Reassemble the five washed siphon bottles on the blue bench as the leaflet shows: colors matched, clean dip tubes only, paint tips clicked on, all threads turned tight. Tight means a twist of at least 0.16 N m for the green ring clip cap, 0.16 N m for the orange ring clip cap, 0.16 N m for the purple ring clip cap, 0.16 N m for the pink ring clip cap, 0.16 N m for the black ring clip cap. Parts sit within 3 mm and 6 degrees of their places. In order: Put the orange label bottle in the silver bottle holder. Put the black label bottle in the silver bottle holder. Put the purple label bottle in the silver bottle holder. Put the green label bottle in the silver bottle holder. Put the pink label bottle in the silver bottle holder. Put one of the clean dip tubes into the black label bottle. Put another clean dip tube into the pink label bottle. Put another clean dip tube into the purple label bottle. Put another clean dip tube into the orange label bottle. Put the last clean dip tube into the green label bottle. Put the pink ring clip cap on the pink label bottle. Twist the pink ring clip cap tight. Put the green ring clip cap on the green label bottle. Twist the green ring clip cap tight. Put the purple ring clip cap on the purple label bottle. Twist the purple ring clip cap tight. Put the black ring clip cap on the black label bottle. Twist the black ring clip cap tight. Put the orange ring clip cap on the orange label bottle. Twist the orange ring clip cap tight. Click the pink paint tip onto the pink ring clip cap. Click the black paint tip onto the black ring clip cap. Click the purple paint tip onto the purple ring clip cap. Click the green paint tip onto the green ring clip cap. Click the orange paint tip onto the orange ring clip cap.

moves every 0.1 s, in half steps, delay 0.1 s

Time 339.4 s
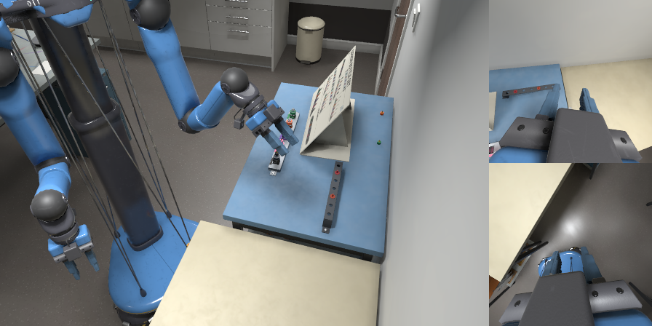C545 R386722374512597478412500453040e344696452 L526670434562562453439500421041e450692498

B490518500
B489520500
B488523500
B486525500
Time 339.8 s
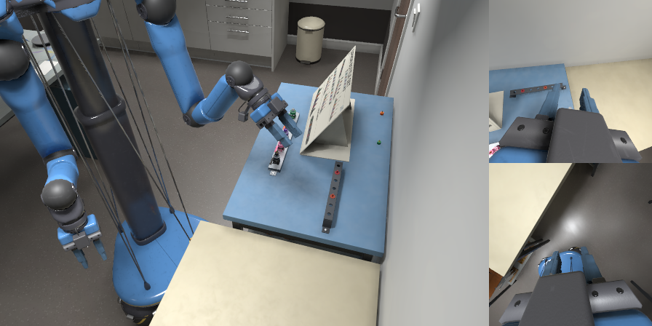C545 R390722384512597478412500453040e349696464 L530670443562562453439500421041e454692509

B485527500
B484529501
B483531501
B482532500
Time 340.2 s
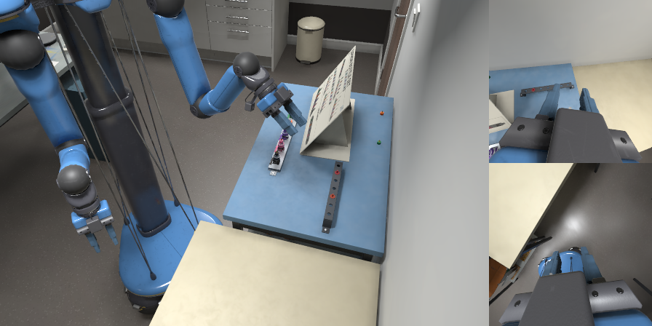C545 R395722395512597478412500453040e353696473 L535670455562562453439500420041e458692519

B481534500
B480536500
B480538500
B479540500
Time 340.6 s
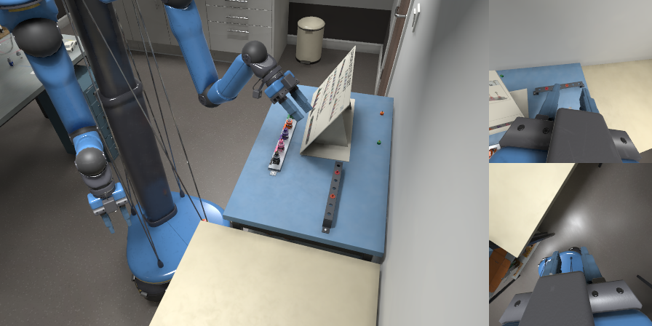C545 R402722414512597478412500453040e361696494 L542670473562562453439500420041e466692540

B478541500
B477542500
B476543500
B475544500
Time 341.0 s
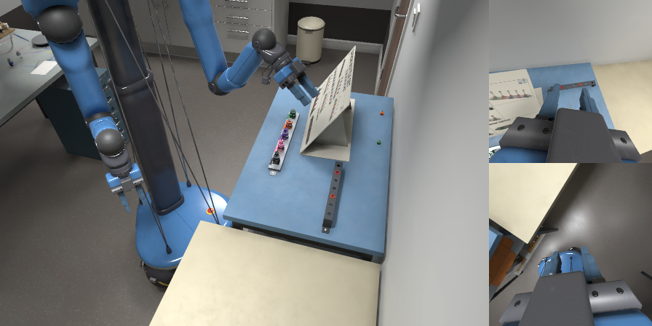C545 R410722433512597478412500453040e369696514 L550670493562562453439500420041e474692560

B475544501
B475545501
B475546500
B475547500
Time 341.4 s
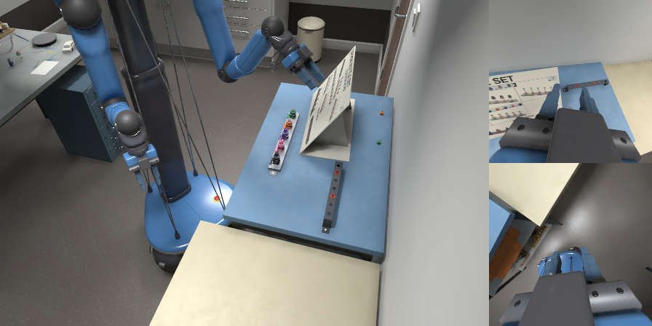C545 R417722452512597478412500452040e375696530 L557670512562562453440500420041e480692576

B474548500
B474548500
B474547500
B474547501
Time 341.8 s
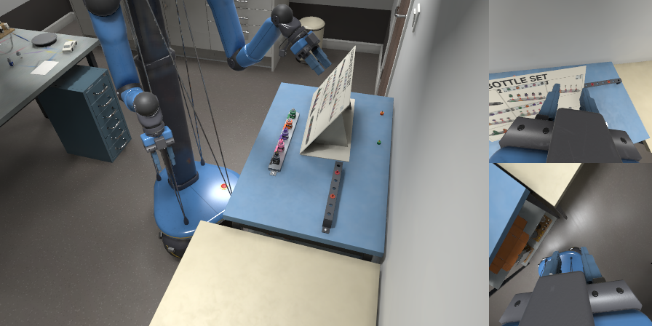C545 R426722475512597478412500453040e384696552 L566670534562562453439500420041e489692598

B474548500
B474548500
B474547500
B474546500
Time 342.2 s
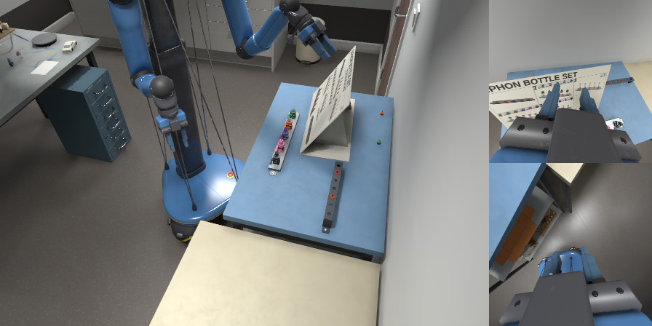C545 R436722500512597478412500452040e395696581 L576670560562562453440500420041e500692627

B475546500
B475545501
B476544501
B477543500
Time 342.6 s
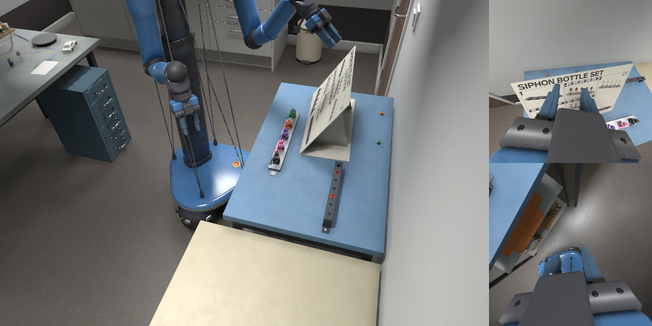C545 R443722519512597478412500452040e401696597 L583670579562562453440500420041e506692643

B477542500
B477541500
B478539500
B480538500
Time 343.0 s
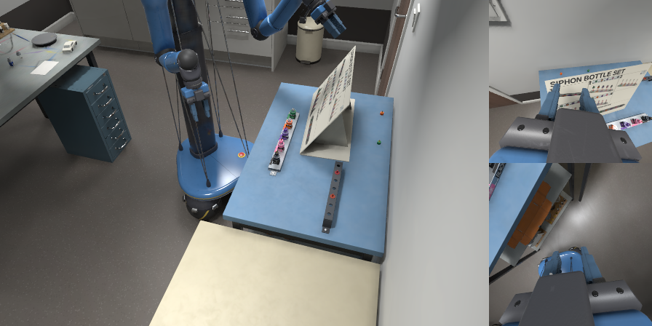C545 R451722539512597478412500452040e409696617 L591670599562563453440500420041e514692663

B480537500
B481535500
B482532500
B483531500
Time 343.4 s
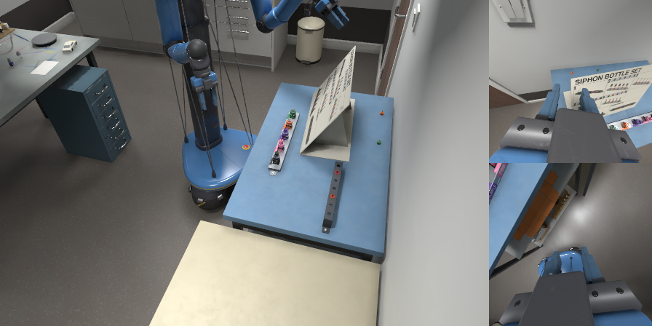C545 R458722557512597478412500452040e416696634 L598670617562562453440500420041e521692681

B484529500
B485527501
B486525501
B487523500
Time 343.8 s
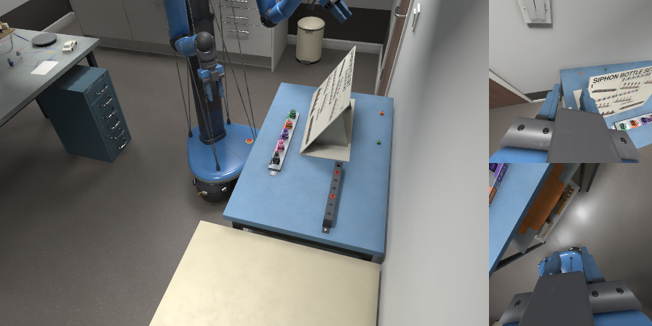C545 R464722572512597478412500452040e422696651 L604670633563562453440500420041e527692698

B489521500
B490519500
B491516500
B493513500
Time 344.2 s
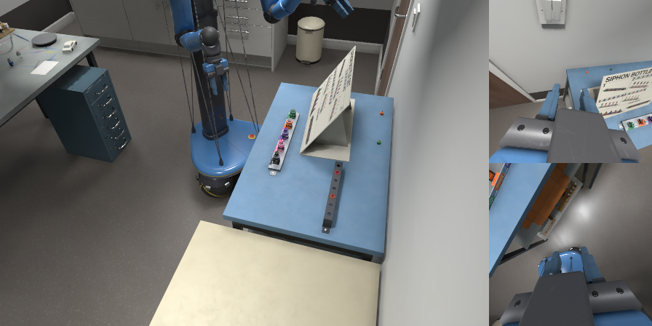C545 R468722581512597478412500452040e425696658 L607670641562562453440500420041e530692705

B494511500
B495509500
B496507500
B498504500
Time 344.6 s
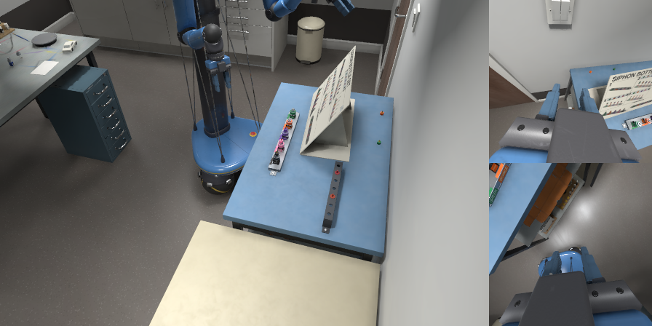C545 R470722587512597478412500452040e427696665 L609670647562562453440500420041e532692711

hold
B501504496
B502510489
B503517481
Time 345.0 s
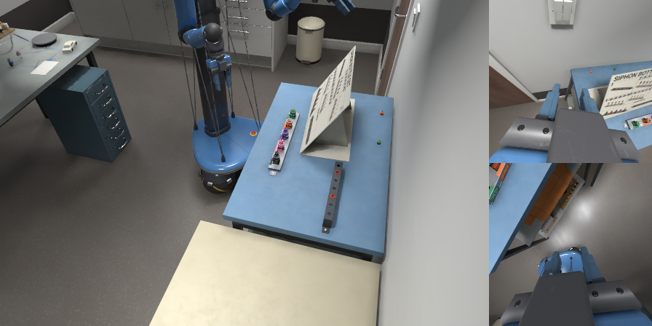C545 R470722588512597478412500453040e428696665 L610670647562562453439500420041e533692711

B505524474
B506531467
B507537460
B509543454
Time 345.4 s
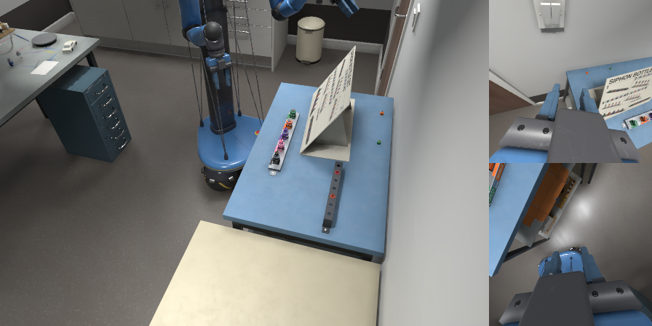C545 R469722592510597477409500460040e434696673 L613670641559562448433501425041e542692710

B511548448
B512552443
B513555438
B514559435
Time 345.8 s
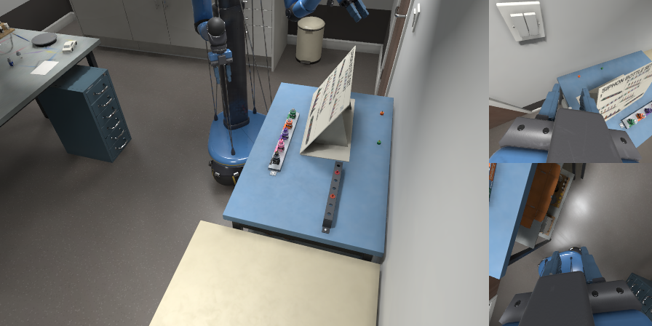C545 R470722603506597476403500477040e452696690 L621670624548562438421501439041e566692705

B514562432
B515563430
B516564429
B515564429
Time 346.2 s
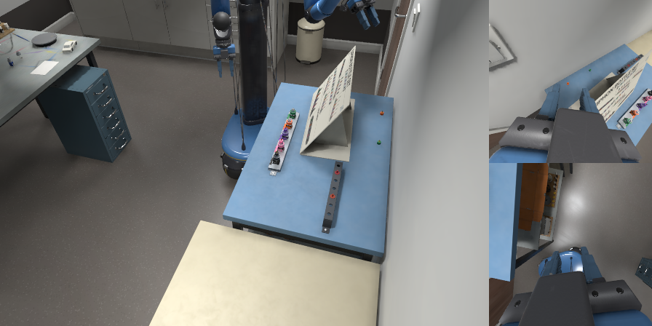C545 R473722615500597475400500498040e474696704 L625670604534562430410500457041e589692694

B515564429
B515563431
B514561433
B513557436
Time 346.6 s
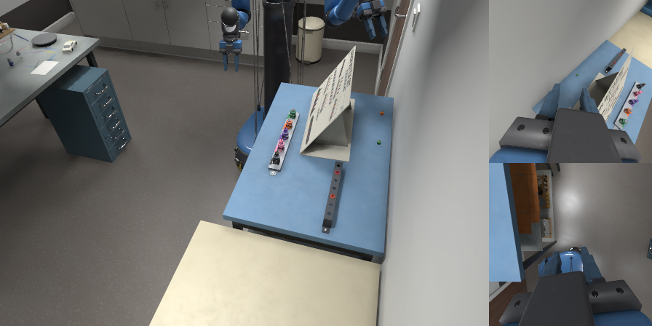C545 R479722626495597476402500520040e499696713 L625670582518562424403500477041e609692678

B513554440
B511550446
B510545451
B508539456
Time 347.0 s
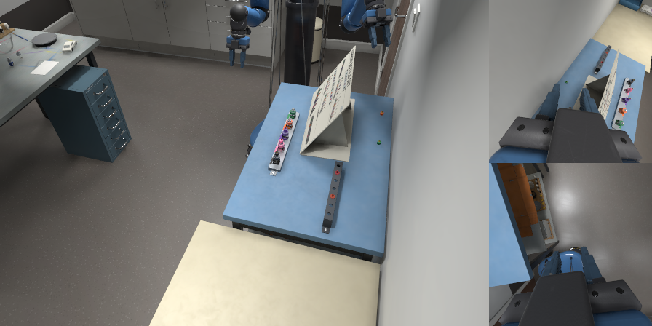C545 R485722633491597477406500535040e515696716 L622670567505562422400500493041e619692666

B507534462
B505528470
B504521477
B503514484
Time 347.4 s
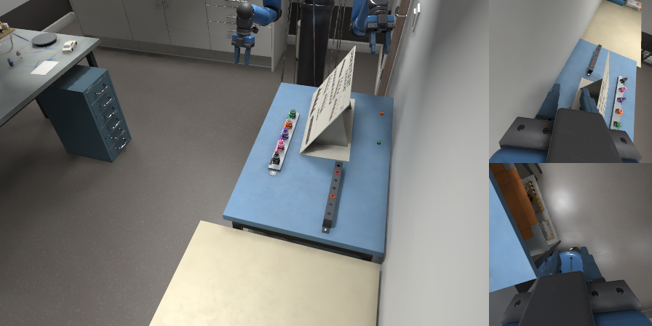C545 R490722638488597478412500547040e532696716 L618670555495563422400500506041e628692653

B501507492
hold
hold
hold
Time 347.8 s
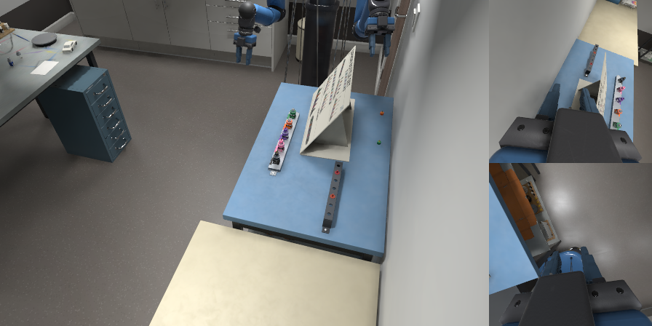C545 R491722638488597479413500549040e533696716 L617670553494563422400500508041e629692652

hold
hold
hold
hold
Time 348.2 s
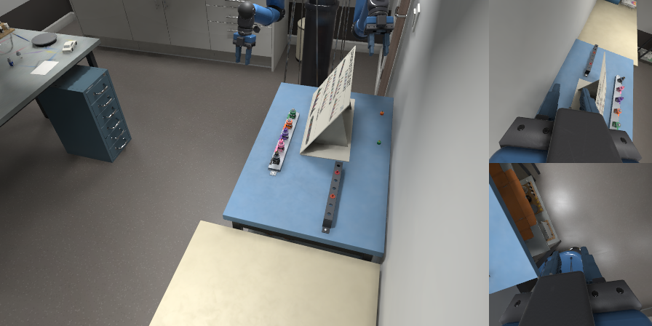C545 R491722639488597478413500549040e533696716 L616670553494562422400500508041e629692652

hold
L494498501
L481496495500504500500
L462494487500508500500
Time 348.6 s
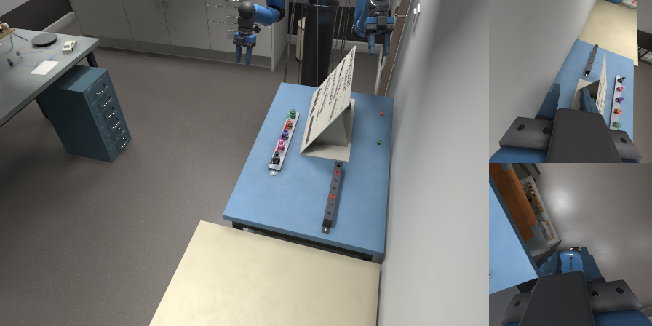C545 R491722639488597478413500549040e533696716 L615670553494562422400500509041e628692651

L438492478500512500500
L422490473499514502500
L422494475499514502500
L431498480500514500500
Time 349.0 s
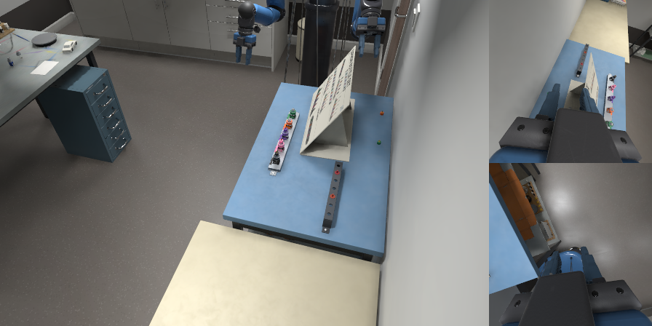C545 R491722639488597478413500549040e533696716 L603668548487562423401500516041e625690647

L452502487500510500500
L471508492500506500500
L488506496
hold
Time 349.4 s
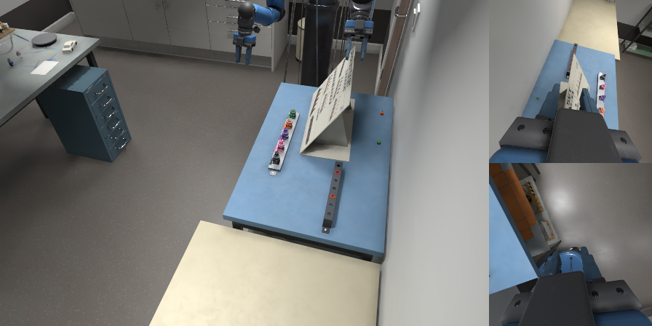C545 R491722639488597478413500549040e533696716 L591669545482562424403500524041e621688644

hold
hold
B500501500
B502510500
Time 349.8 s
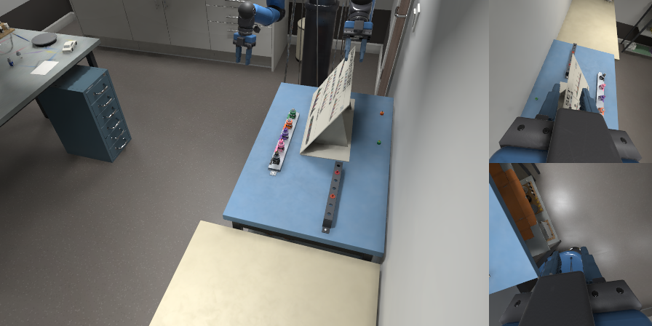C545 R491722639488597478413500549040e533696716 L592669545481562424403500524041e621688644

B505524500
B508535499
B508537499
B506529500
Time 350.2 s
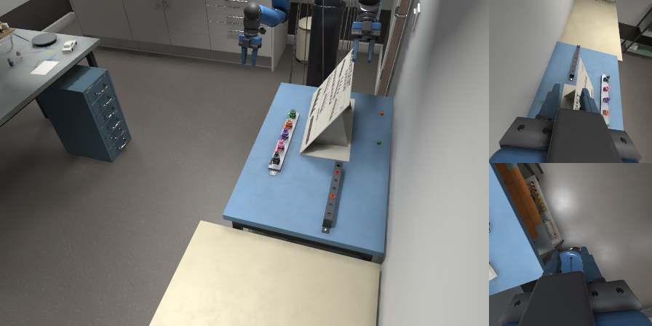C545 R500722634488597478413500549040e541696712 L600669540482562424403501524041e629688639

L500500500 B503513500
hold
hold
L481492511498500499500
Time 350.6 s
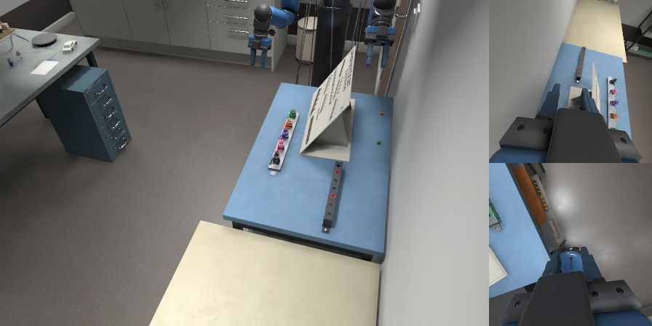C545 R506722630487597479413499549040e548696707 L607670536481562424403500524041e636688635

hold
hold
hold
hold
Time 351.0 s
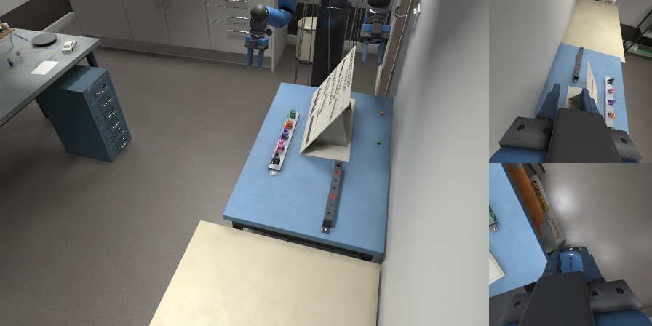C545 R505722630488597479413500549040e548696708 L606669536481562424403500524041e635688635

hold
hold
L510516500504488498500 B500500500
L536540491513474497500
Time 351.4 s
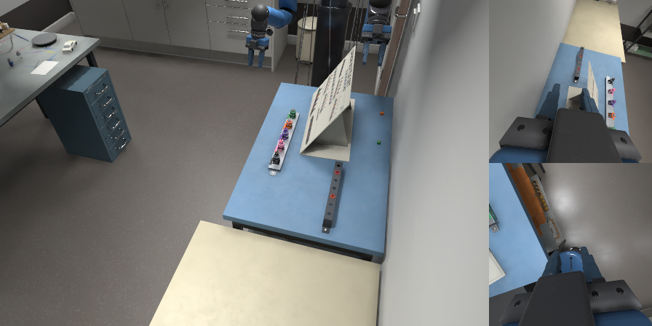C545 R505722631488597478413500549040e548696708 L606669537482562424403500523041e636688635

L557562484520460498500
L568576483523448500500
L566584489524446502500
L558582493524448502500
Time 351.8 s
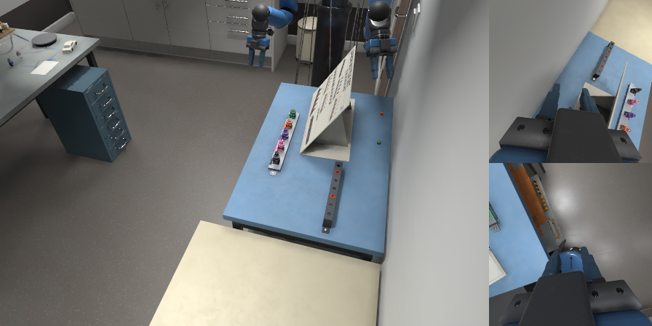C545 R506722630488597479413500549040e548696708 L621687533509575435401499485041e636688634

L546574494519456502500
L535568495515468504500
L521572496513474506500
L508578493515476507500
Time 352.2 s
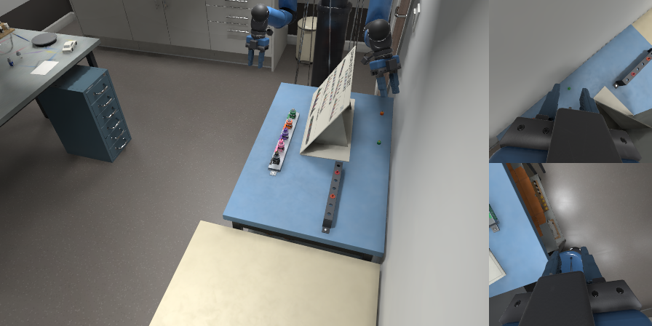C545 R505722630488597478413500549040e548696708 L628701532522583448408500461041e636687632

L500588490520470511500
L496596486523462516500
L493600487525456520500
L493598487524454522500
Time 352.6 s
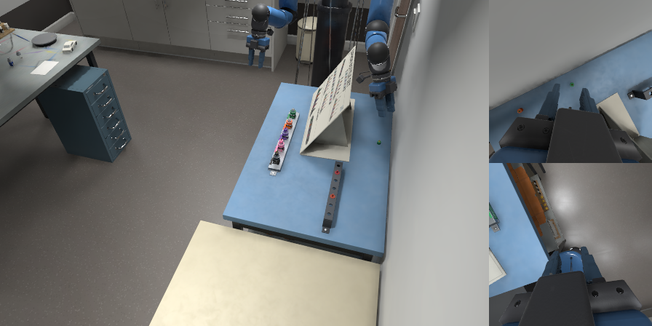C545 R505722630488597478413500549040e548696708 L628725529524593472424500434041e635681622

L493590487521460522500
L494578488516468518500
L498556493510478513500
L497536497505488509500
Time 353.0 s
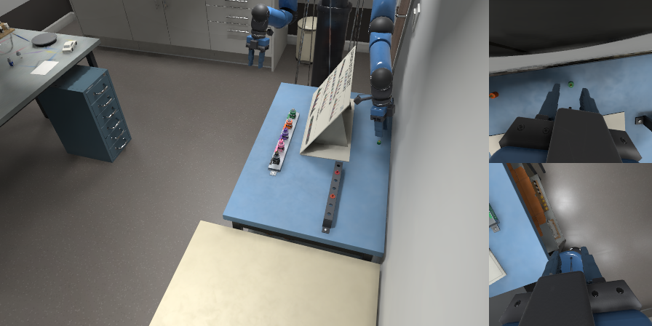C545 R505722630488597479413500549040e548696708 L627741526517598489442501418041e634674611

L497518500501494506500
L498502499499498502500
hold
hold
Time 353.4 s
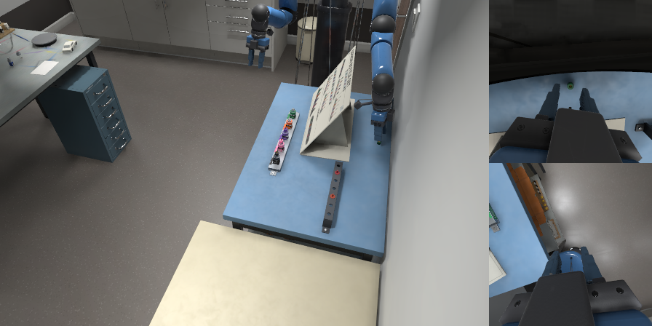C545 R505722630488597478413500549040e548696708 L626744526515598491446500416041e635671608

hold
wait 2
L503518500
L504536498
L504538498
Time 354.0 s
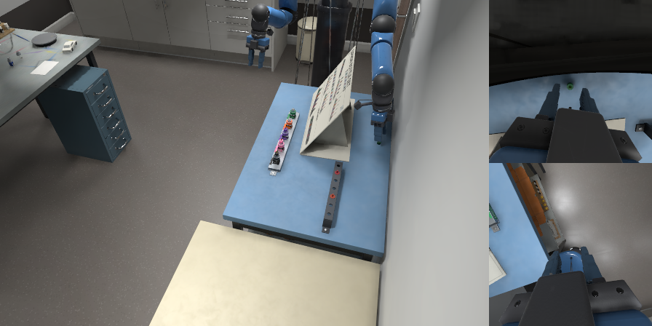C545 R505722630488597478413500549040e548696708 L627746526515598491446500416041e635670608

L501528498
L500516500
hold
hold
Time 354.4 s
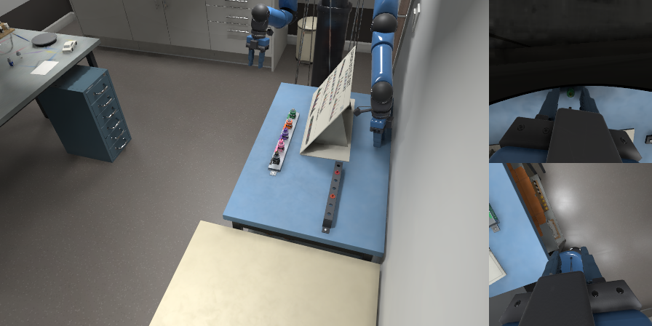C545 R505722630488597479413500549040e548696708 L627753526515598491446500416041e634667605

L500498500502500501460
hold
hold
hold
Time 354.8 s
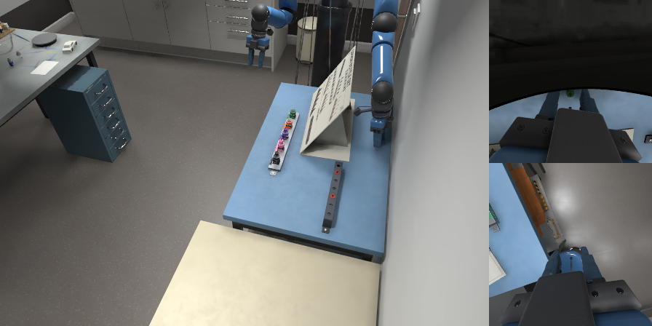C545 R505722630488597478413500549040e548696708 L627752526514599491446500416041e634667604

hold
hold
hold
hold
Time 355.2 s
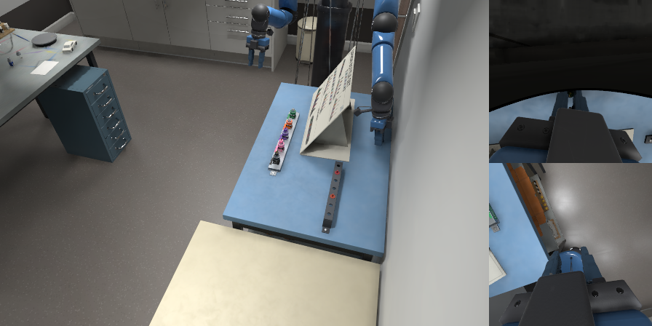C545 R505722630488597478413500549040e548696708 L627753526514599491446500416014e634667604

hold
hold
L501484508500504500500
L502468523500506500500
L503468547500510503500
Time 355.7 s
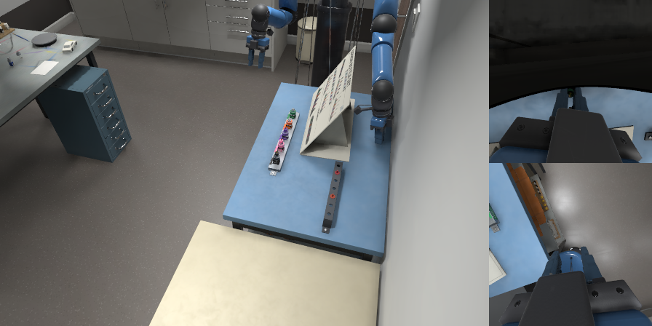C545 R505722630488597479413500549040e548696708 L627750527514599491444500417014e635669606

L506474569500516503500
L509478584503520503500
L510480596504524501500
L509482603504526501500
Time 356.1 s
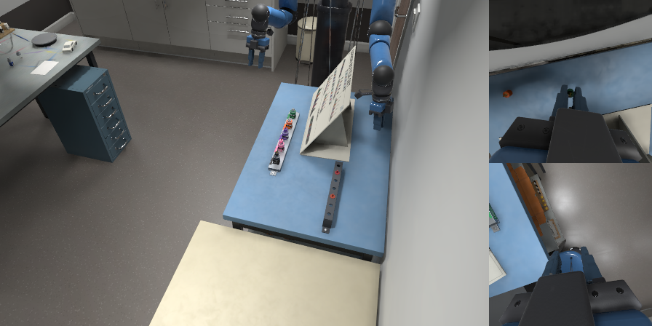C545 R505722630488597479413500549040e548696708 L629744545510599490432500426014e639686629

L508484604505526504500
L508482604505526504500
L511482604506524502500
L510482606506526502500
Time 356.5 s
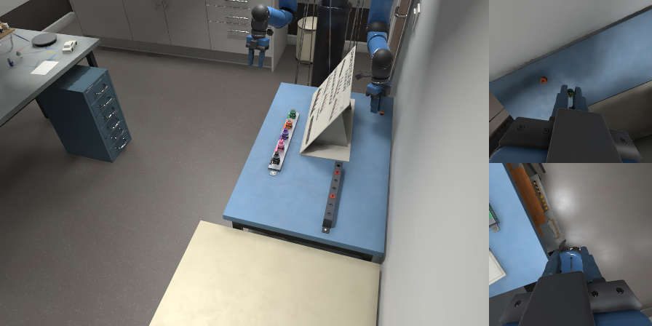C545 R505722630488597479413500549040e548696708 L631740568506599491419500441014e644694651

L510482606504526501500
L510482606504526501500
L508482604506526502500
L501484604503526503500
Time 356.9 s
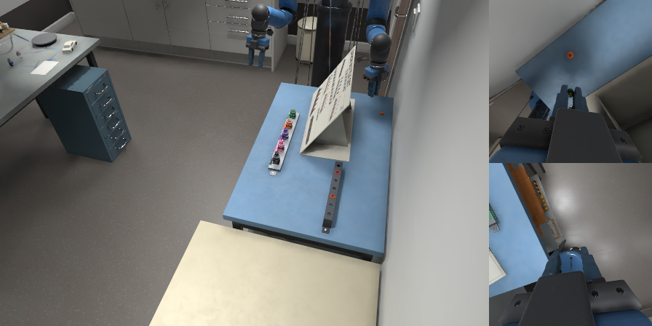C545 R505722630488597479413500549040e548696708 L632736588504600492410500456014e647696666

L488486601498528499500
L469488596493532497500
L451492586487532497500
L434494572486530499500
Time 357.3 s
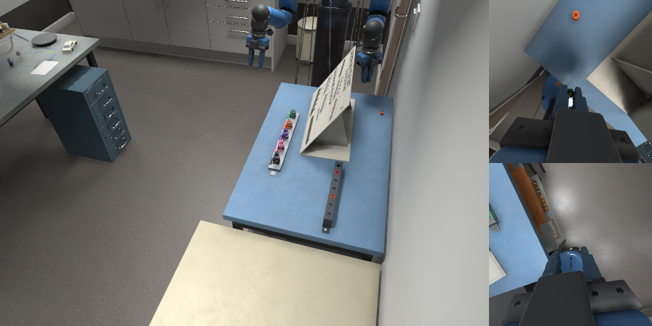C545 R505722630488597479413500549040e548696708 L628733610503599488403500477014e654694687

L419490555486528499500
L407486535484522500500
L398482518486516501500
L394480504489514501500
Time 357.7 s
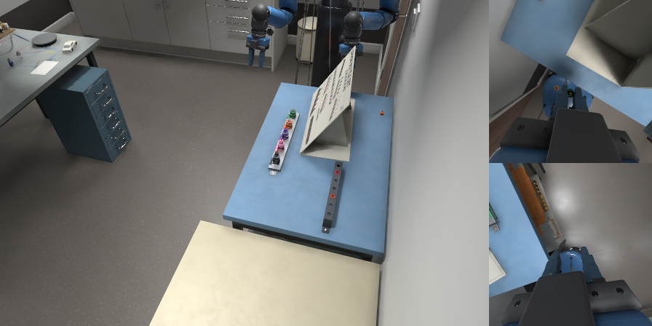C545 R505722630488597478413500549040e548696708 L610730621501597475400500496014e667692688

L392478500489512501500
L394482488489508501500
L399486472489506501500
L411494451492506501500
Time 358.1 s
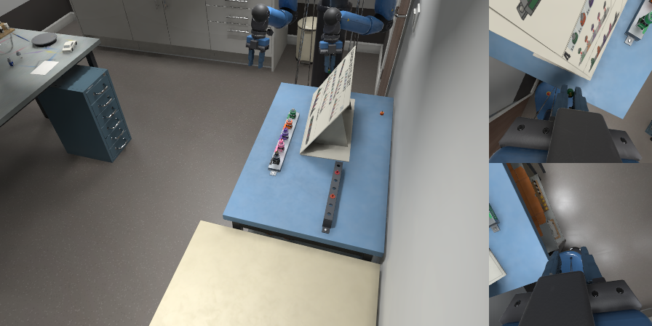C545 R505722630488597479413500549040e548696708 L586726619499594466400501503014e657695674

L425502431494504501500
L432506419496502502500
L437508416496500502500
L437510416496500502500
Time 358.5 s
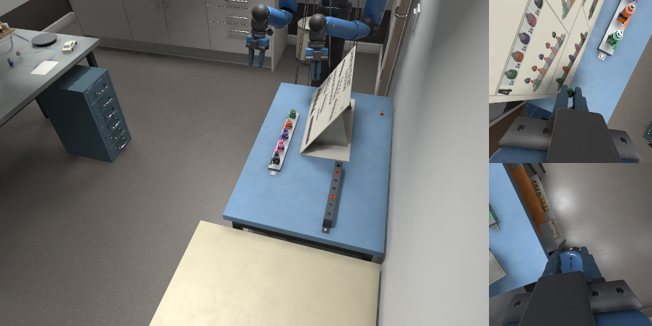C545 R505722630488597478413500549040e548696708 L569727603498593462400500506014e639695665

L437510416494500501500
L440510415494500501500
L440510415496500502500
L442510419496500502500
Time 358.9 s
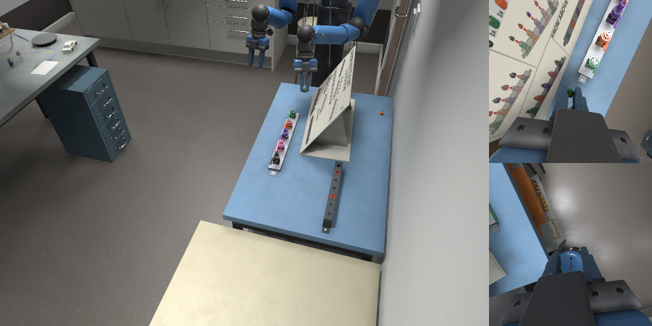C545 R505722630488597478413500549040e548696708 L556729584499591459400501505014e624691654

L448510427496500502500
L458514443496500502500
L473518463
L487514481
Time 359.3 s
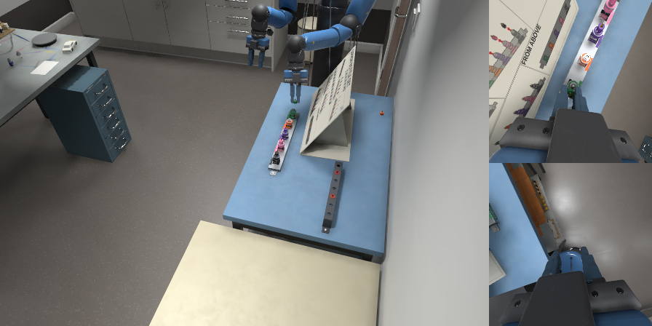C545 R505722630488597479413500549040e548696708 L545732570498590457400500505014e612684643

hold
L501502498
hold
L500500500
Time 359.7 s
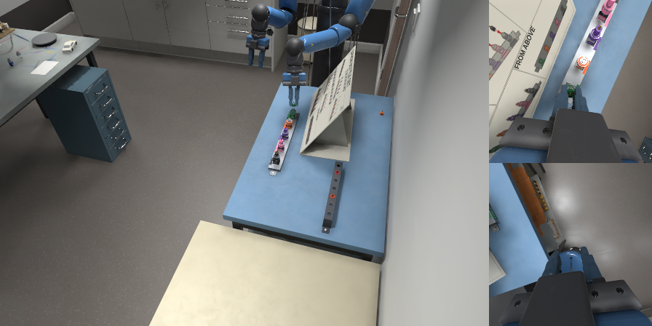C545 R505722630488597478413500549040e548696708 L544734568498590457400500505014e610682641

hold
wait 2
L500508503
L500516503497500500500
L499514502
